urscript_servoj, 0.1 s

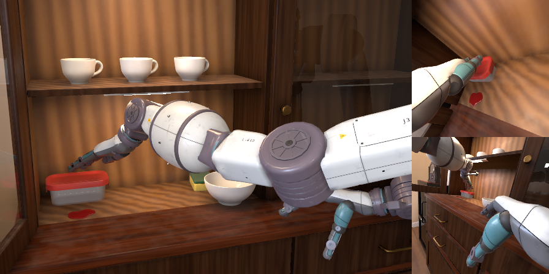R joints 7 16 -42 132 -39 -63 69, 506 28 938, 55 28 -79, 83 -29 47, 119, tips 21 -14 152, 30 130 154, 6 130 154. L joints 80 14 -53 47 32 -57 20, 1022 132 992, 11 12 -99, -99 13 -9, 35, tips 73 -128 92, 38 -177 119, 6 -190 126. Torso joints 539. Camera 296 1029 1418, 42 -87 -24, -90 -44 1
servoj([0.1254, 0.2758, -0.7281, 2.3049, -0.6734, -1.1027, 1.2009]) # right
rq_move(0) # right
set_thumb([0.021, -0.014, 0.152]) # right
set_index([0.030, 0.130, 0.154]) # right
set_middle([0.006, 0.130, 0.154]) # right
servoj([1.4030, 0.2383, -0.9277, 0.8175, 0.5626, -0.9894, 0.3447]) # left
rq_move(179) # left
set_thumb([0.073, -0.128, 0.092]) # left
set_index([0.038, -0.177, 0.119]) # left
set_middle([0.006, -0.190, 0.126]) # left
set_torso([0.539])

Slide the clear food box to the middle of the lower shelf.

servoj([0.1252, 0.2769, -0.7273, 2.3049, -0.6714, -1.1014, 1.2016]) # right
set_middle([0.006, 0.130, 0.155]) # right
servoj([1.3986, 0.2388, -0.9290, 0.8172, 0.5496, -0.9688, 0.3521]) # left
